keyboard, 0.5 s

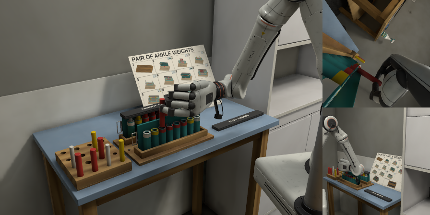R -13 378 955, -99 1 13, -13 0 -99, 2, tips 25 49 154, 26 82 155, 9 64 89, -14 61 79, -31 59 72. Base. Camera 1357, -1 38 93, 100 1 0

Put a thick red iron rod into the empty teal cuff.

> f7 x2
